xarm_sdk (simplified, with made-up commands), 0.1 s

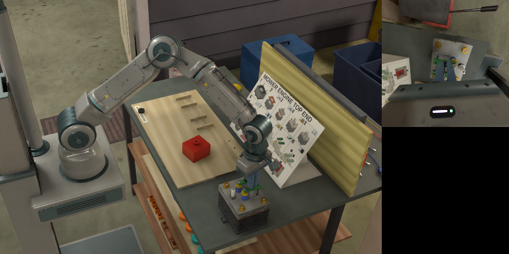R 542 -294 877, 1 -1 -100, -96 -28 -1, 7. Base. Camera -27 -1170 1926, 29 72 -62, 93 -38 0
arm.set_servo_cartesian([542.1, -294.3, 877.4, -179.4, -0.7, -73.9])
arm.set_gripper_position(52)
base.move(0.0, 0.0, 0.0)

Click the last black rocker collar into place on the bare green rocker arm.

arm.set_servo_cartesian([542.2, -294.3, 862.3, -180.0, -0.2, -73.9])
arm.set_gripper_position(65)
base.move(0.1, 0.0, 0.0)
